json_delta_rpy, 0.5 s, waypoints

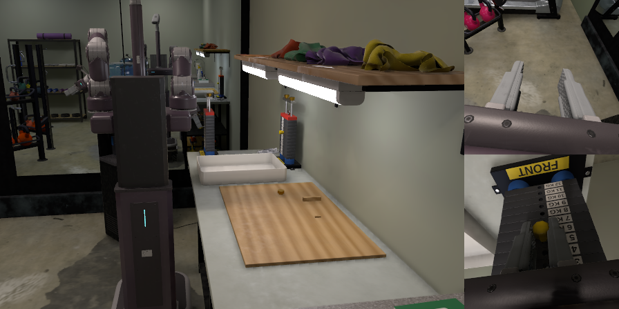R 486 -291 194, -1 -42 -91, 100 0 -2, 20. L 461 422 401, 23 85 -48, 96 -27 -2, 46. Base. Camera -1913 -141 662, 96 -14 -26, -14 -99 0

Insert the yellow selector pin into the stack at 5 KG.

{"right": {"position": {"x": 0.0, "y": -13.6, "z": 0.2}, "rotation": {"roll": -0.1, "pitch": 0.0, "yaw": 0.0}, "grip": 0.01}, "left": {"position": {"x": -0.1, "y": 0.0, "z": 0.0}}}
